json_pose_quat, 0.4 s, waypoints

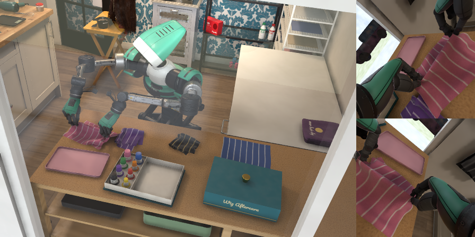R 673 -114 858, -4 0 -100, 94 35 -4, 0, tips 17 43 123, 24 54 125, 6 53 124, -10 43 56, -22 42 51. L 631 72 858, -2 0 -100, -99 14 2, 0, tips 15 -38 125, 25 -49 125, 7 -51 126, -10 -43 56, -22 -42 51. Base. Camera 1556 1143 1993, -67 -46 -59, -60 79 7
{"right": {"position": [0.673, -0.114, 0.858], "rotation": [0.019, -0.570, -0.821, 0.011], "gripper": 0.000, "thumb": [0.017, 0.043, 0.123], "index": [0.024, 0.054, 0.125], "middle": [0.006, 0.053, 0.124], "ring": [-0.010, 0.043, 0.056], "little": [-0.022, 0.042, 0.051]}, "left": {"position": [0.631, 0.072, 0.858], "rotation": [0.007, 0.655, -0.756, -0.004], "gripper": 0.000, "thumb": [0.015, -0.038, 0.125], "index": [0.025, -0.049, 0.125], "middle": [0.007, -0.051, 0.126], "ring": [-0.010, -0.043, 0.056], "little": [-0.022, -0.042, 0.051]}, "base": [0.000, 0.000, 0.000]}

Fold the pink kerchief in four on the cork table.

{"right": {"position": [0.674, -0.117, 0.877], "rotation": [0.009, -0.550, -0.835, 0.005], "thumb": [0.017, 0.058, 0.117], "index": [0.022, 0.045, 0.121], "middle": [0.006, 0.047, 0.121], "ring": [-0.011, 0.043, 0.056], "little": [-0.021, 0.041, 0.051]}, "left": {"position": [0.630, 0.069, 0.876], "rotation": [0.003, 0.669, -0.743, -0.003], "thumb": [0.016, -0.056, 0.119], "index": [0.022, -0.041, 0.123], "middle": [0.006, -0.042, 0.122], "ring": [-0.011, -0.043, 0.056], "little": [-0.021, -0.041, 0.051]}}
